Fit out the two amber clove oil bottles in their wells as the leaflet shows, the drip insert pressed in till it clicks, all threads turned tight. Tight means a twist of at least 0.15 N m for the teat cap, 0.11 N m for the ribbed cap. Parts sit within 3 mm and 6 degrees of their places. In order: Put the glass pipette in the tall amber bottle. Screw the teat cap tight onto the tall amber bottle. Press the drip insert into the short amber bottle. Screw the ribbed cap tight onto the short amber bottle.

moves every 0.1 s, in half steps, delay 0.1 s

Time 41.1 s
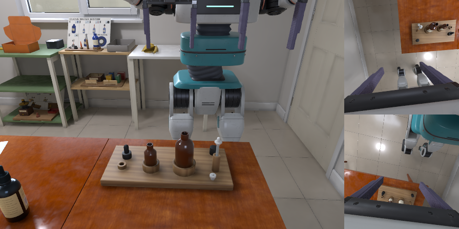C527 R499539446500600500600500500128e427484467 L566535419500600500400500499128e634480448

hold
B502500495
B508500484
B515500468
B522499454
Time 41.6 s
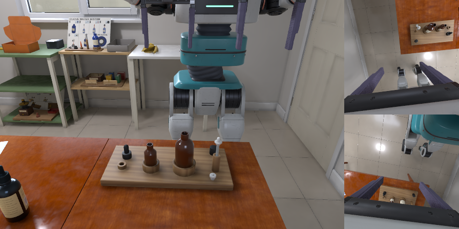C527 R495539446500600500600500495128e425484469 L561535415500600500400500504128e630480440

R497502499 L496502497 B527498442
B531498435
B532498431
L500500500 B532498432
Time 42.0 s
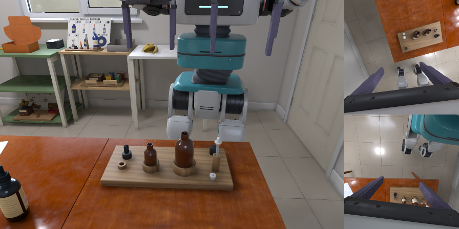C527 R479539444500600500597500476128e414484481 L537535401500600500403500523128e610480412

B530498436
B526499445
B520499456
B513499471
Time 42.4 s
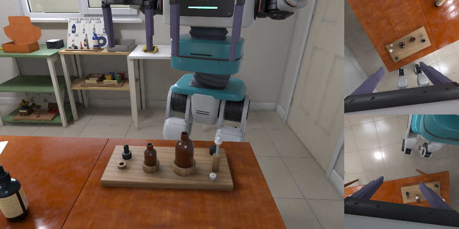C527 R464539445500600500592500460128e407484492 L514535393500600500408500540128e588480391

B506500487
R502498499 L503498501
hold
hold
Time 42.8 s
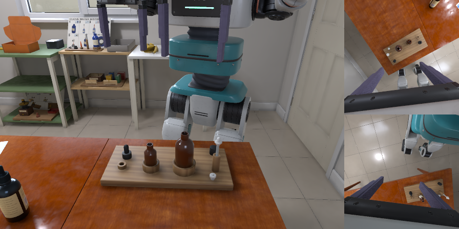C527 R463539445500600500591500458128e407484494 L512535392500600500409500542128e586480389

hold
hold
hold
R503504498503504498460 L502502499500496500460
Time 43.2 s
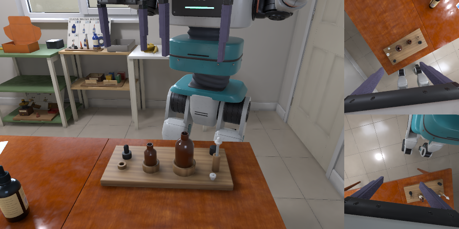C527 R463539445500600500591500458128e407484494 L512535392500600500409500542128e586480389

R507512496507510496460 L503506498500490500460
R516524491512520493460 L506514494500480500460
R524532489519528489500 L507520492500472500460
R534542488525536484460 L510526490500462500460
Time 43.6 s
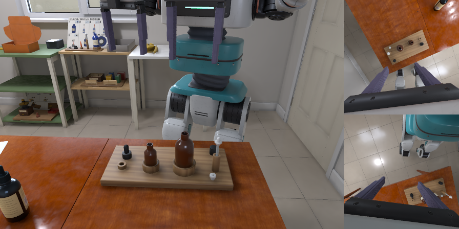C527 R466544443506599509584500446094e408486488 L513537391500600500404500529088e587481388

R544550489529542477474 L512532489500454500460
R551552490528546473500 L515538485500448500460
R555552488528546468500 L516542484500446500471
R556548485525544466500e491548500 L518544483500446500500
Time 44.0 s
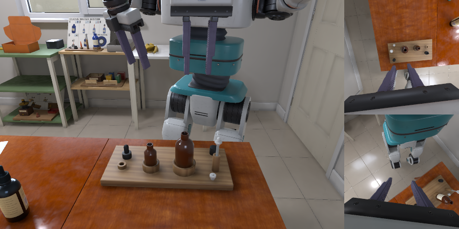C527 R477555441531592525561501421068e408494482 L516545388500600500400500491030e591484388

R555544483521544463500e492546507 L518546483501446502500
R550540479516542464500 L518544483500446500500
R548538476514542463500 L518544483500446500500e518510499
R544534471511542462500 L518546483500446500500
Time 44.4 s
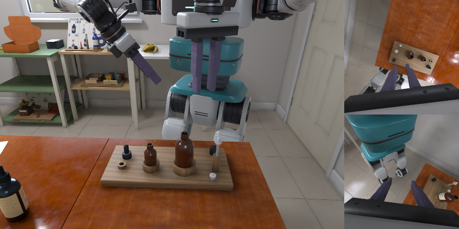C527 R488564436562575522533500405068e406506485 L520555384500600500413500451030e595488387

R539532467509542463500 L517544481500446500500
R536530462506542465500 L518544483500446500500
R532528459501544465500 L518546483498446501500
R527526458498544467500 L518546483498446501500
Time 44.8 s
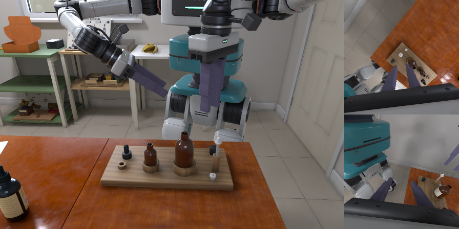C527 R496571428584554501501501400068e405518492 L524566380500600500440500420030e599491387

R524524457497544470500 L518542483500446500500
R522524453493546472500 L516538484500446500500
R520524454491548475500 L515534485500450500500e512508500
R519522455490548478500 L510528490500458500500e507504501
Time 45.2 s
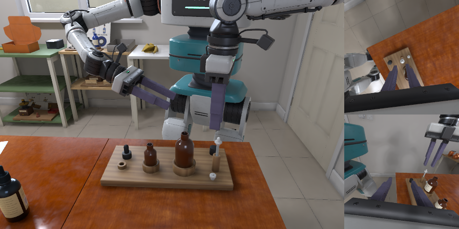C527 R501577418589535469467500406068e406529500 L528574377500600500476500403030e601495386

R521522456489550481500 L508522493500468500500
R523524460490552485500 L506514494500478500500
R525522463491552489500 L504508495500486500500
R523518471493546492500
